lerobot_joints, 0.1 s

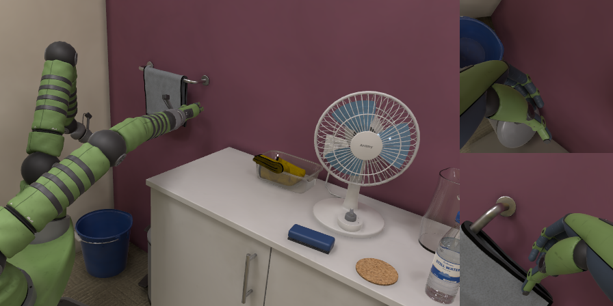R joints -51 77 22 45 31 -10 13, 519 625 938, -13 96 -23, 97 17 16, 33, tips 15 17 147, 23 66 144, 6 65 143. L joints 67 11 -29 124 86 54 -18, 248 709 713, 96 -16 -23, 8 -63 77, 38, tips 15 -15 146, 23 -67 144, 6 -68 143. Torso joints 201. Camera 491 -1028 1429, 13 92 -38, 99 -11 7
{"right_j1.pos": -50.6, "right_j2.pos": 77.1, "right_j3.pos": 21.5, "right_j4.pos": 44.6, "right_j5.pos": 30.8, "right_j6.pos": -10.4, "right_j7.pos": 13.1, "right_grip.pos": 28, "right_thumb_x.pos": 15.0, "right_thumb_y.pos": 16.8, "right_thumb_z.pos": 146.6, "right_index_x.pos": 23.0, "right_index_y.pos": 65.7, "right_index_z.pos": 143.6, "right_middle_x.pos": 6.0, "right_middle_y.pos": 64.9, "right_middle_z.pos": 143.3, "left_j1.pos": 67.2, "left_j2.pos": 11.1, "left_j3.pos": -28.9, "left_j4.pos": 124.3, "left_j5.pos": 86.4, "left_j6.pos": 53.9, "left_j7.pos": -17.9, "left_grip.pos": 32, "left_thumb_x.pos": 14.9, "left_thumb_y.pos": -15.2, "left_thumb_z.pos": 146.5, "left_index_x.pos": 22.9, "left_index_y.pos": -67.3, "left_index_z.pos": 143.6, "left_middle_x.pos": 6.0, "left_middle_y.pos": -68.4, "left_middle_z.pos": 143.4, "t1.pos": 201.4}

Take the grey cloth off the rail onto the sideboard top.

{"right_j1.pos": -50.7, "right_j2.pos": 77.4, "right_j3.pos": 21.7, "right_j4.pos": 44.4, "right_j5.pos": 30.7, "right_j6.pos": -10.8, "right_j7.pos": 13.1, "right_grip.pos": 29, "right_thumb_x.pos": 15.1, "right_thumb_y.pos": 16.6, "right_thumb_z.pos": 146.6, "right_index_x.pos": 22.9, "right_index_y.pos": 65.7, "right_index_z.pos": 143.5, "right_middle_x.pos": 6.0, "right_middle_y.pos": 65.1, "right_middle_z.pos": 143.4, "left_j1.pos": 67.9, "left_j2.pos": 7.6, "left_j3.pos": -28.0, "left_j4.pos": 121.3, "left_j5.pos": 94.3, "left_j6.pos": 61.1, "left_j7.pos": -29.6, "left_grip.pos": 29, "left_thumb_x.pos": 14.9, "left_thumb_y.pos": -16.2, "left_thumb_z.pos": 146.4, "left_index_x.pos": 22.9, "left_index_y.pos": -66.3, "left_index_z.pos": 143.6, "left_middle_x.pos": 6.3, "left_middle_y.pos": -67.9, "left_middle_z.pos": 143.4, "t1.pos": 201.4}
